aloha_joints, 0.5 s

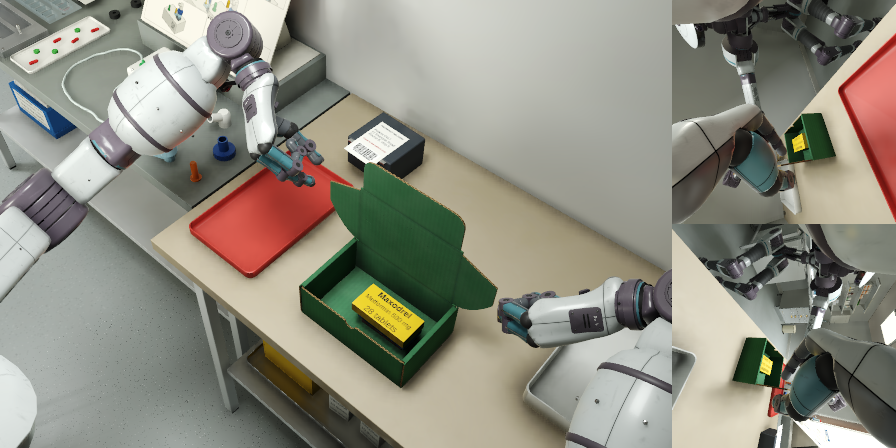R joints 108 40 -41 63 121 -108 -135, 852 -268 195, 36 68 -64, -88 47 0, 15, tips 22 33 153, 23 83 154, 9 54 93. L joints 104 34 -36 71 116 -102 -127, 848 165 195, 37 -68 -64, 88 48 0, 16, tips 22 -33 153, 23 -84 155, 8 -54 92. Torso joints 279. Base. Camera 223 -467 1083, 48 44 -76, 67 -74 0
[1.813, 0.586, -0.631, 1.237, 2.028, -1.774, -2.211, 0.13, 0.022, -0.033, 0.153, 0.023, -0.084, 0.155, 0.008, -0.054, 0.092, 1.880, 0.691, -0.709, 1.092, 2.118, -1.879, -2.356, 0.13, 0.022, 0.033, 0.153, 0.023, 0.083, 0.154, 0.009, 0.054, 0.093, 0.279, 0.000, 0.000, 0.000]

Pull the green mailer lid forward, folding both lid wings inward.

[1.788, 0.536, -0.641, 1.274, 1.990, -1.718, -2.180, 0.09, 0.022, -0.037, 0.153, 0.024, -0.079, 0.155, 0.008, -0.054, 0.092, 1.839, 0.655, -0.702, 1.163, 2.094, -1.811, -2.313, 0.09, 0.021, 0.037, 0.153, 0.023, 0.080, 0.154, 0.009, 0.054, 0.093, 0.279, 0.000, 0.000, 0.000]
